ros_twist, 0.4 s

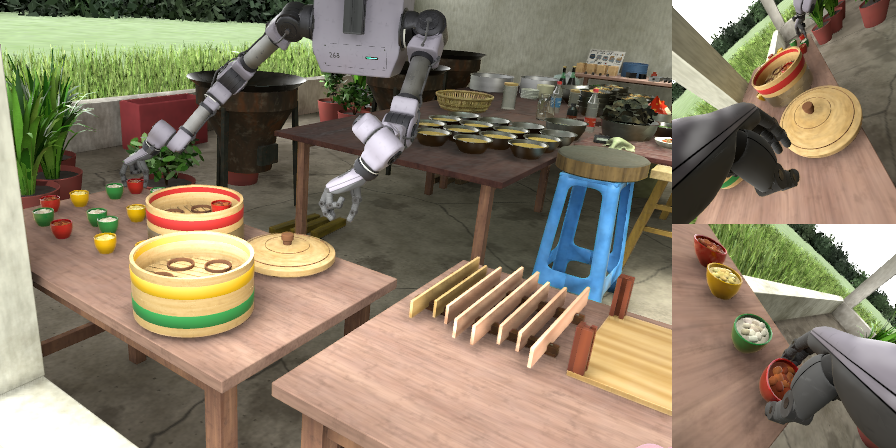R 156 -780 35, 0 0 -100, 18 -98 0, 54, tips 15 13 124, 24 82 126, 5 82 125, -11 40 65, -27 38 58. L 557 129 188, -2 0 -100, -1 100 0, 32, tips 15 -23 124, 23 -71 125, 5 -70 125, -11 -40 66, -27 -38 59. Base. Camera 1968 550 711, -90 -28 -35, -31 95 5

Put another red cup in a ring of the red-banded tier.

right_twist: {linear: {x: 0.026, y: 0.042, z: 0.083}, angular: {x: 0.00, y: 0.00, z: 0.00}}
right_gripper: {position: 0.038}
right_thumb: {thumb_x: 0.001, thumb_y: 0.021, thumb_z: -0.003}
right_index: {index_x: -0.002, index_y: -0.017, index_z: -0.003}
right_middle: {middle_x: 0.000, middle_y: -0.018, middle_z: -0.003}
right_ring: {ring_x: 0.000, ring_y: 0.000, ring_z: -0.006}
right_little: {little_x: 0.000, little_y: 0.000, little_z: -0.003}
left_twist: {linear: {x: 0.000, y: 0.000, z: 0.000}, angular: {x: 0.00, y: 0.00, z: 0.00}}
left_gripper: {position: 0.032}
left_thumb: {thumb_x: 0.000, thumb_y: 0.000, thumb_z: 0.000}
left_index: {index_x: 0.000, index_y: 0.000, index_z: 0.000}
left_middle: {middle_x: 0.000, middle_y: 0.000, middle_z: 0.000}
left_ring: {ring_x: 0.000, ring_y: 0.000, ring_z: 0.000}
left_little: {little_x: 0.000, little_y: 0.000, little_z: 0.000}
cmd_vel: {linear: {x: 0.000, y: 0.000}, angular: {z: 0.000}}
